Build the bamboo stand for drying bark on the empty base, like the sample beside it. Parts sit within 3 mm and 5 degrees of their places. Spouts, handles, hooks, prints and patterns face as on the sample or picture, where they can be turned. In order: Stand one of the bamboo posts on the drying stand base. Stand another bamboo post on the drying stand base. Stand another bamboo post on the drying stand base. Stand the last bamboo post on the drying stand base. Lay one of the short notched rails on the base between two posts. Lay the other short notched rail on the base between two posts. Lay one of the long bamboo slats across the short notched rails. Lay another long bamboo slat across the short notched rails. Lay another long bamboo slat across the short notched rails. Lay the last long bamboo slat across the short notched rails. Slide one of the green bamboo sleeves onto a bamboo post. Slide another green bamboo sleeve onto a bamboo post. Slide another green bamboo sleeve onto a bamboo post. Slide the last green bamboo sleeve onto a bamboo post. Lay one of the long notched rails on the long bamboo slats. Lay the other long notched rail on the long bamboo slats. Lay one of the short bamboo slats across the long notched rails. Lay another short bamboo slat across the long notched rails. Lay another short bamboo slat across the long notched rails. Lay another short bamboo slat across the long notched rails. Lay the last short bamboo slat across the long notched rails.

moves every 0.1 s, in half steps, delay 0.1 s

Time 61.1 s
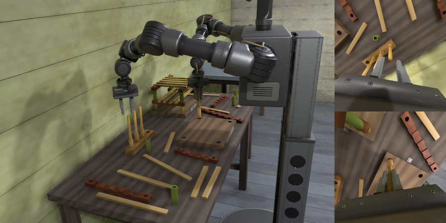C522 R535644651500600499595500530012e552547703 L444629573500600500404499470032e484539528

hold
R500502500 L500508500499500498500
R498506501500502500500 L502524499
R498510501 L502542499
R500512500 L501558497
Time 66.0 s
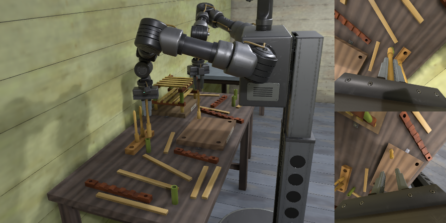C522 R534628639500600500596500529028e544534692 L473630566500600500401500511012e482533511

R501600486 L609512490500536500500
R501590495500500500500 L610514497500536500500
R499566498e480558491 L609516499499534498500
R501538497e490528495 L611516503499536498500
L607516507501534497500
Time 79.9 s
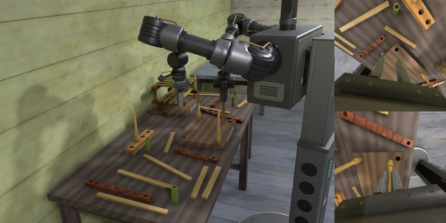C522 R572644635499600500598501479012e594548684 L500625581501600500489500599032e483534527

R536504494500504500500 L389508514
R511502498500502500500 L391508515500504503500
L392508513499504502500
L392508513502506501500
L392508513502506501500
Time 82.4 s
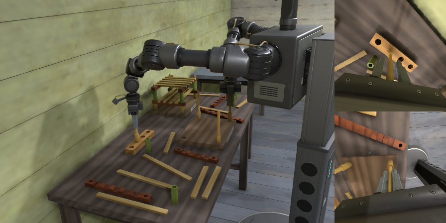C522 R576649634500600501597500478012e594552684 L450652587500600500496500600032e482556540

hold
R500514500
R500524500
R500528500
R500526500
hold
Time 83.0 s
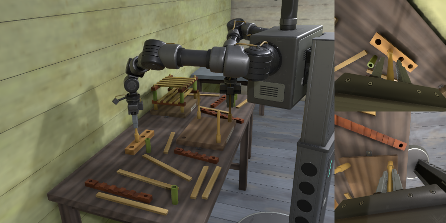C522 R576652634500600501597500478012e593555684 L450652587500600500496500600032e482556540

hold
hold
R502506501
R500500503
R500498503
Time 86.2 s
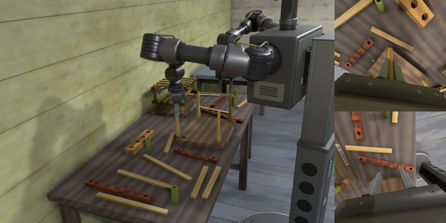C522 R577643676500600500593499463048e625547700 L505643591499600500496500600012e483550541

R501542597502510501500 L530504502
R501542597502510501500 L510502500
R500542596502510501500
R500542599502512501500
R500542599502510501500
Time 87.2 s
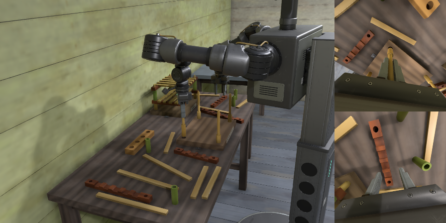C522 R578665728501600500585499447048e624565701 L509644592500600500496500600012e484550543

R499512529
hold
R497498500
hold
hold
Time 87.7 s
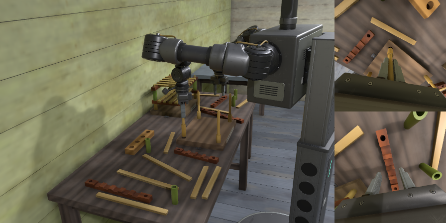C522 R578667731500600500584500445048e622567700 L509644592500600500496500600012e484550543

R498520499500502500500 L497506500
R498538499 L497510500501502498500
R500550497 L498512499
R498548499 L498512499
R501538498 L498512499
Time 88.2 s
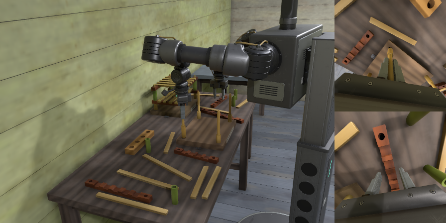C522 R577676731500600500583500445048e619574699 L509647592501600500497500600012e483552542

R502524501 L500512500
L500514500
R500504500 L500518500
L500516500
hold
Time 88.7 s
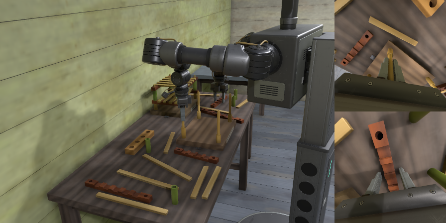C522 R578679731500600500583500445048e618577698 L509649592501600500497500600012e483554543

hold
hold
L500514497
L500522497
L500526497
L500526497
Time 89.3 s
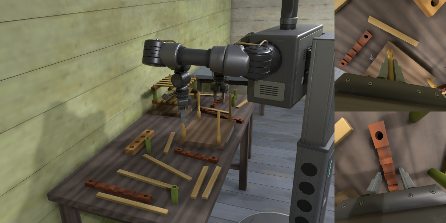C522 R578679731500600500583500445048e619577698 L509652591500600501497499600012e483556543

hold
L501514498
hold
L498514499498500499500
hold
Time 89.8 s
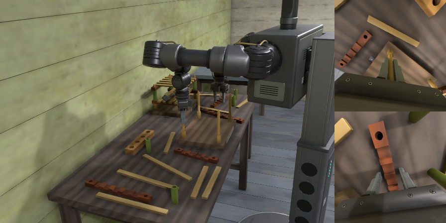C522 R578679731500600500583500445048e619577698 L509652592500600500497500600012e483557543

hold
L500506497
L498498496
hold
L500496497
hold
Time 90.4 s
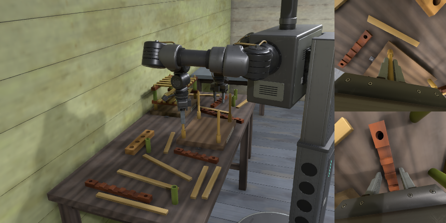C522 R577679731500600500583500445048e619577698 L509652591501600501497499600012e483557542

hold
R500500500500500500460 L500498497499500502516
R500500500500500500460
R500500497500500500460
R500500497500500500461 L500498497497500500500
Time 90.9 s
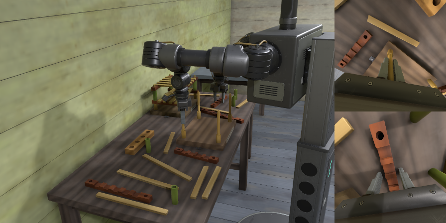C522 R577679731500600500583500445031e618577698 L509652591501600501497499600012e483557542

hold
hold
hold
hold
hold
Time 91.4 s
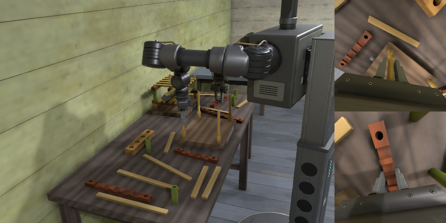C522 R577679731500600500583500445027e618577698 L509652591501600500497500600028e483556543

hold
hold
hold
R500482497 L500478500e501478498
R497464490 L500452500e502460494
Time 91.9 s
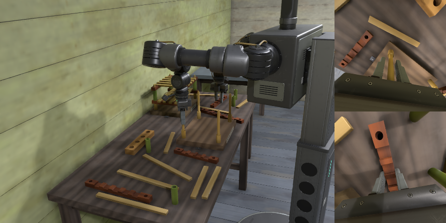C522 R577678731500600500583500445027e619576698 L509651591501600500497500600028e483555543

R488450472 L500426500e504446491
R479444450 L501410498e508424486
R471442435 L501402496500502500500e514406483
R467444427 L504408488500506500520e515416479
R463446424 L510428465500512500500e507440463
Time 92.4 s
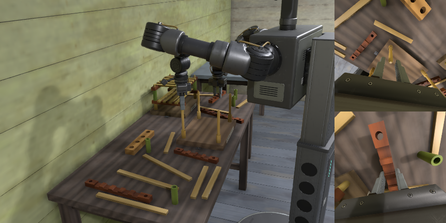C522 R571664718500600501583500445027e622565700 L509628590500600500499500600028e486535539

R466448424 L519456440500518500500
R466448424e485468494 L526484415500522500500
R465450428e477464491 L530504403498524499500
R473462441 L529528405498524499500
R480472456 L527548411500524500500
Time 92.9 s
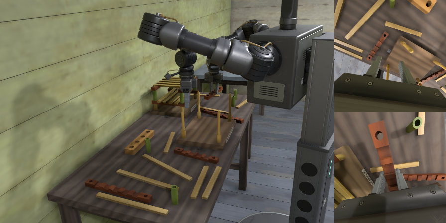C522 R562651699500600501583500445027e618557699 L516624569500600500518500598048e483531524

R489488477 L521570429500524500500
L517584446498524499500
L514596461498524499500
L510600473500524500500e486590505
L507602480500524500500e490592503
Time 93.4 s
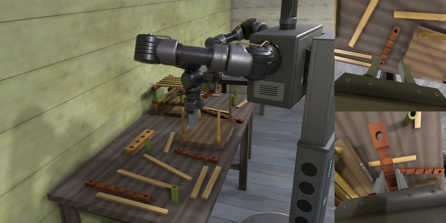C522 R561650696500600500583500445027e617556698 L520647555500600500540500592048e478552520

R501498498 L504600488500522500500e493590503
L503584492502518501500
L501562496502514501500
L500532497502508501500
L500510500
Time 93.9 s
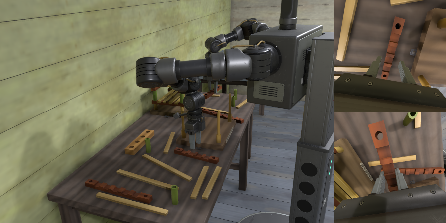C522 R561649696500600500583500445027e617556698 L521667553500600500553500585048e478570520

L502500501500500500500
hold
hold
L497518500
L497536500
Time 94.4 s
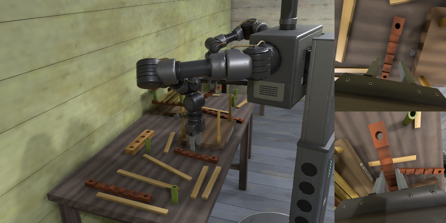C522 R561649696500600500583500445027e617556698 L520668553500600500553500585048e478571520

L498548499
L500548500
L500538500
L500524500
hold
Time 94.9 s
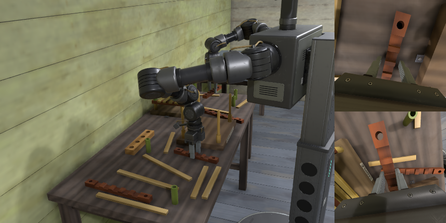C522 R561649696500600500583500445027e617556698 L520678553500600500553500585048e479580519

hold
L502500501
L502500501500502500460
L500500500500502500460
L500500500500500500460
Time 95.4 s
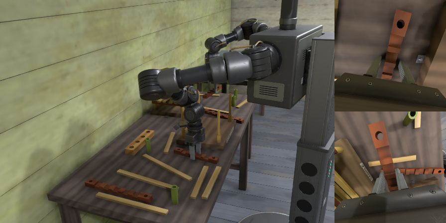C522 R561649696500600500583500445027e617556698 L520679553500600500554500584037e479580519

L500500500500500500463
L500500500500500500500
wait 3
L500478500
L500454500500498500500e494458508
L502428504500496500500
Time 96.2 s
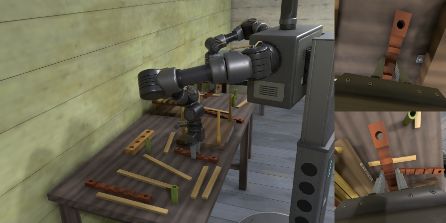C522 R561649696500600500583500445027e617556698 L520676553500600500554500584028e478576520

L504412508500494500500
L505404514500494500500
L508404520498494499500
L509406531498492499500
L511408540497492500500e517408542
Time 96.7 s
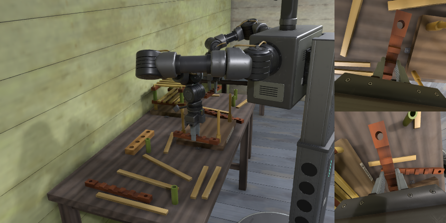C522 R561649696500600500583500445027e617556698 L522652557500600500549499587028e478555525

L515412548500494500500e524410542
L519420556500494500500
L520426564500494500500
L520432568500494500500
L519450566500494500500
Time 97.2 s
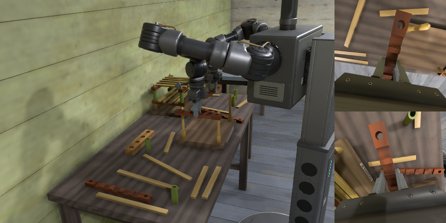C522 R561649696500600500583500445027e617556698 L526630572500600500543500590028e485534537

L517470559501494498500
L512498541501496498500
L508520523500498500500
L503520510500498500500
hold
